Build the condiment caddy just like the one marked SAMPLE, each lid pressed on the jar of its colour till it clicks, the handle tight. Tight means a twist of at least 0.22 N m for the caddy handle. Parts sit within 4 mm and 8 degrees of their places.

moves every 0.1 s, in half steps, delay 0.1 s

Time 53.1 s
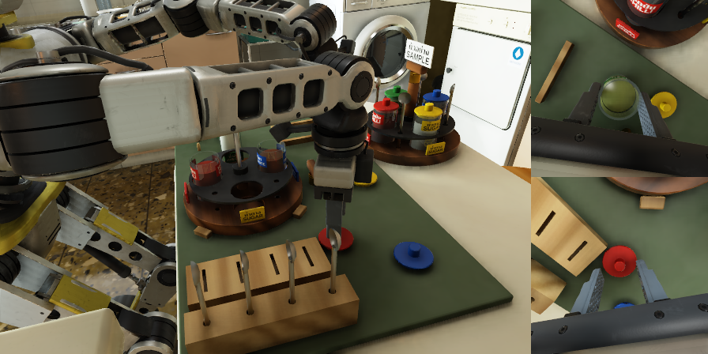C532 R520588351500600500528500596046e459524313 L531580415523596515554500416051e459521448

L491424497500494500500
L475406493500484500500
L443414485500466500500e478434503
L414434479500448500500e473430508
L398450476500438500500e475438508
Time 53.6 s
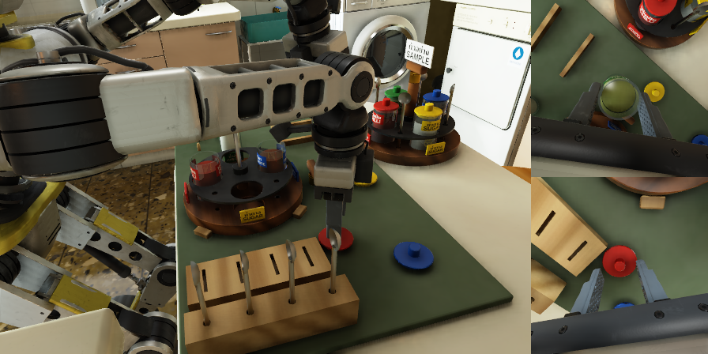C532 R520588351500600500528500596046e459524313 L522560413520596519569500427051e456510448

L391460474501434502500e474446504
L389466474501432502500e472450498
L390470472500432500500
L395486472500436500500
L404504474499442503500
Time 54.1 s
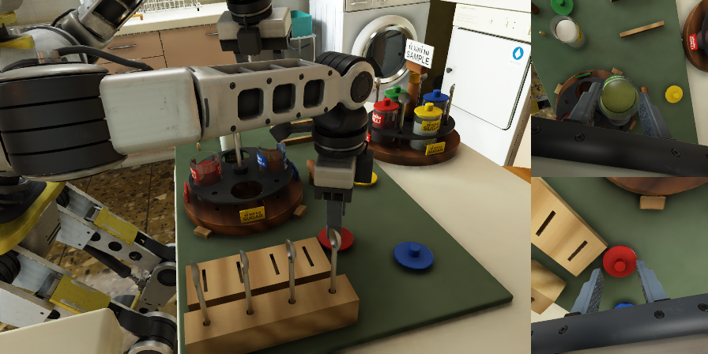C532 R520588351500600500528500596046e459524313 L493550405506596527598499480051e448495449

L426530479499454503500
L452550486500468500500
L472562492500482500500
L486556496e510512497
L496532499e505506496
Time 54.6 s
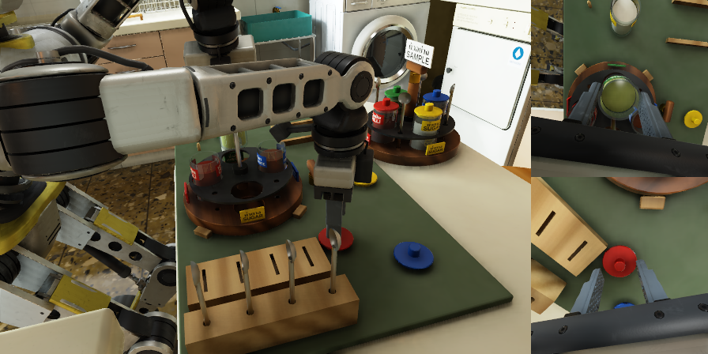C532 R520588351500600500528500596046e459524313 L478561401497596528599500511051e447493449

L500510500e501502497
hold
hold
L499506498501496502500
L499516498
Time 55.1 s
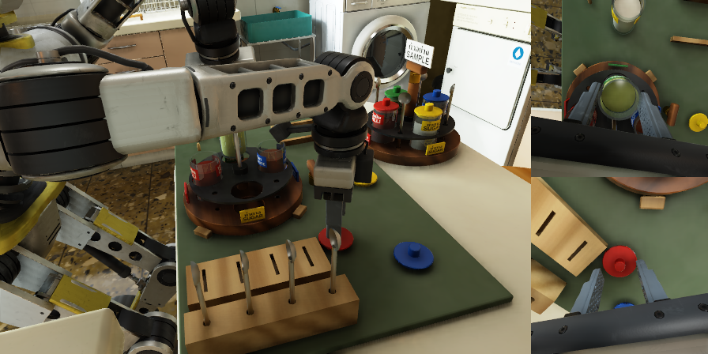C532 R520588351500600500528500596046e459524313 L478564401497596527599500512051e448494449

L500528500
L500534500
L500536500500498500500
L500536500
L500530500
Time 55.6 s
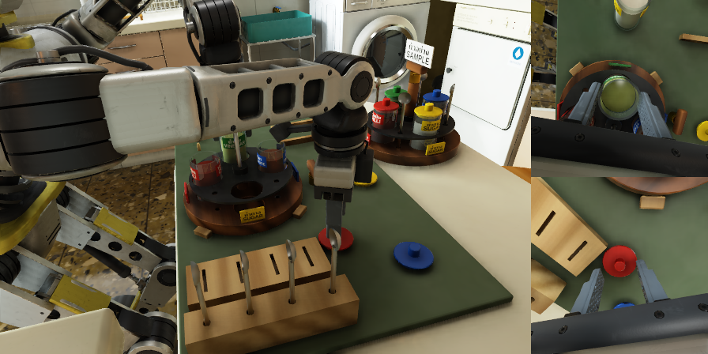C532 R520588351500600500528500596046e459524313 L478572401496596528599500514051e450497448

L499522498
L500512500
hold
L500500500
hold
R500504500
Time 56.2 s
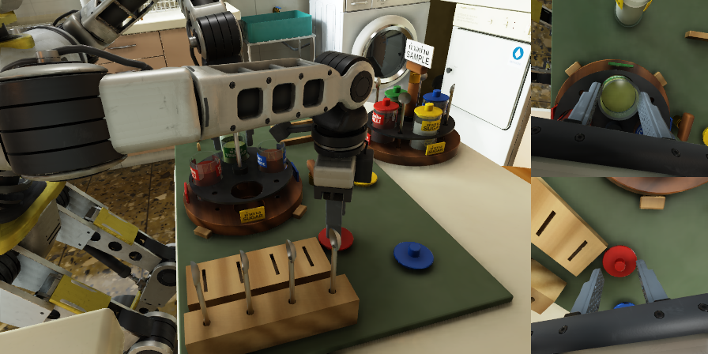C532 R520588351500600500528500596046e459524313 L478577401496596528599500514051e451500447

R500524500
R500542500
R500532500
R503510501500500500460 L500500500498500501511
R501500502500500500460
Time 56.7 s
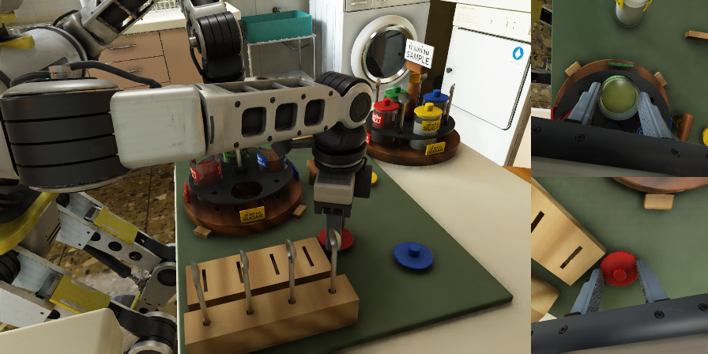C532 R520594351500600500528500596046e460527313 L478577401496596528599500514051e451500447

R500500500500500500460
hold
hold
R500500500500500500469
hold
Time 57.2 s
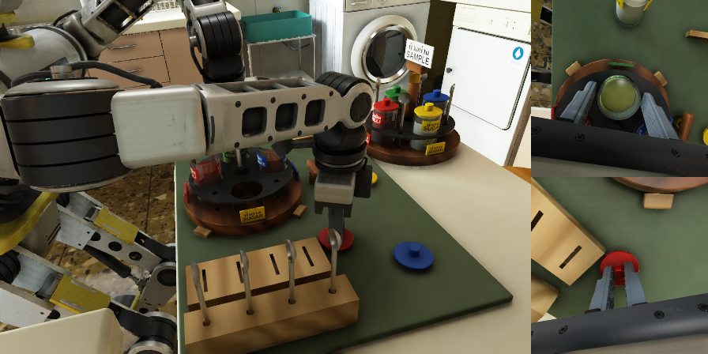C532 R520594351500600500528500596015e460527313 L478577401495596527599501514062e451500448

hold
L500494500
L500464500
R500496500 L502436506500502500500
R500480500 L506436532496512499500
R498458501 L510454564489520499514e480468577
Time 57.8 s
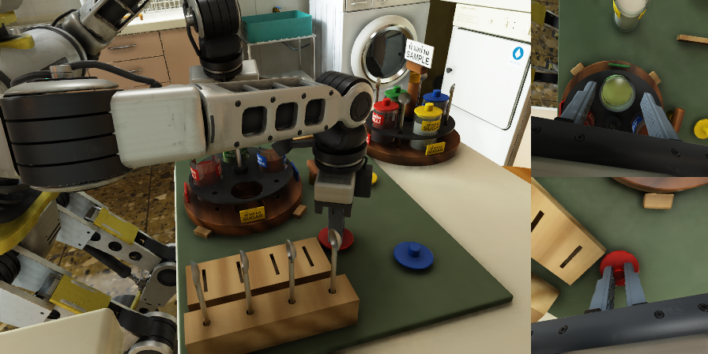C532 R520593351500600500528500596015e460527313 L478568402496596527599501512062e450497449

R491428505500502500500e491458497 L513474586485526498500
R478410509500508500500e487450493 L514486596485530498500
R450422520500520500500 L515492600484532501500
R419446530501530502500 L515494600484532503500
R404462534501536502500 L512494599485532505500
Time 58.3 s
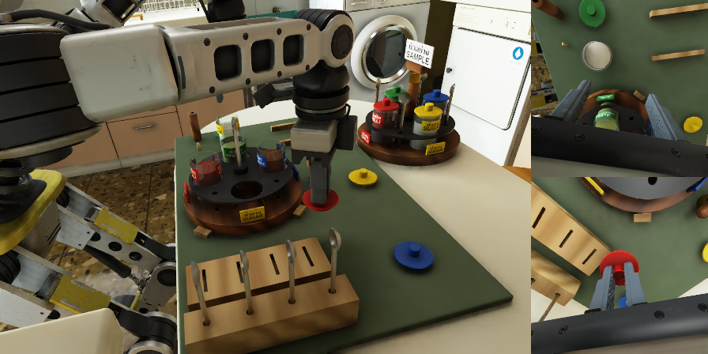C532 R512575354501600500538500593015e456517310 L482562427502599512599500486076e444493477

R399472538501540502500 L512496597485532505500
R398478543501544502500e475468481 L511510581487526504500
R399476546501546502500 L509522560490518503500
R405474551501552502500 L504518532496510501500
R410472560501558502500
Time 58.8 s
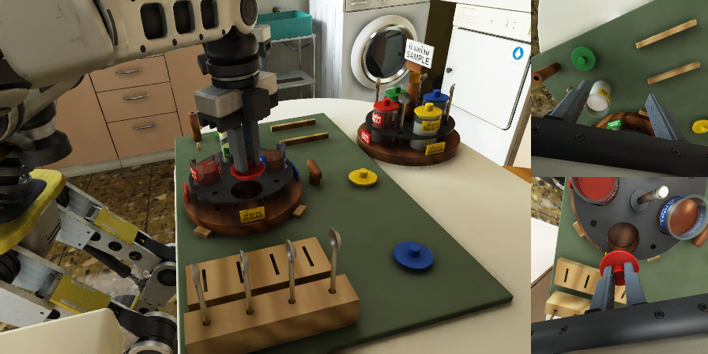C532 R485567365501600500571500571015e449509303 L485564448500600500593500463076e436502500

R420474567501564502500
R434484569501564502500e502456546
R454512552501548502500
R472536532501528502500
R490530514503514501500
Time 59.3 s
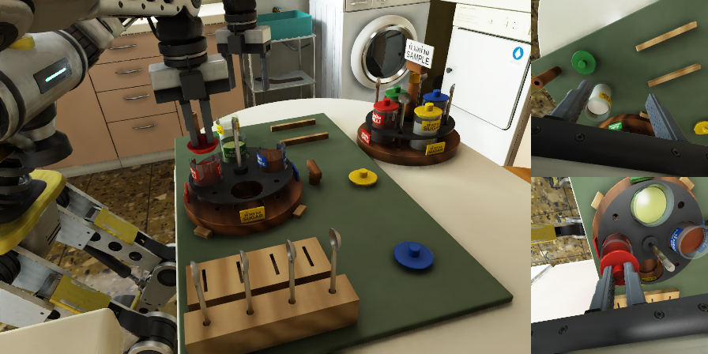C532 R468565381500600499596500528015e448499312 L485564448500600500593500462076e436503501

R497510505
R500500500500500500500
hold
R500502500
R499506498
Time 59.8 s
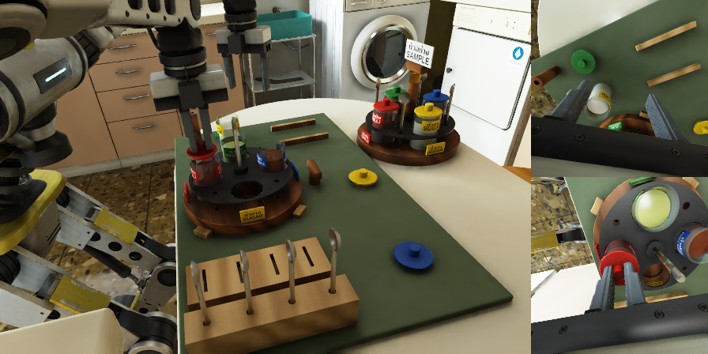C532 R467567382500600500597500524015e450500313 L485564448500600500593500463076e436503501

R501512497499500498500
R502514499
R500516500
R500516500
R500514500
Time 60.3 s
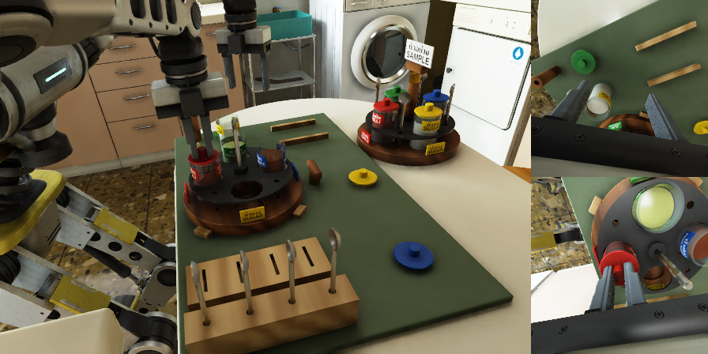C532 R467571382501600500597500524015e450501313 L485564448500600500593500463076e436503501

R499520498
R499524498
R499526498
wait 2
R499512498
R499502498499500503511
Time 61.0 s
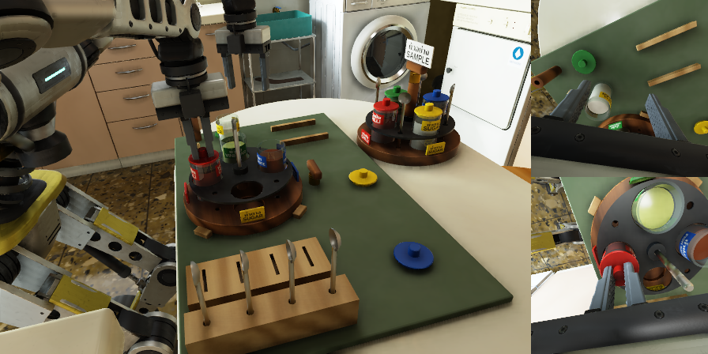C532 R467571382501600500597499524015e451501313 L484564448500600500593500462076e436503501

R499500498
R499498498500500500500
hold
R500494500
R500472500
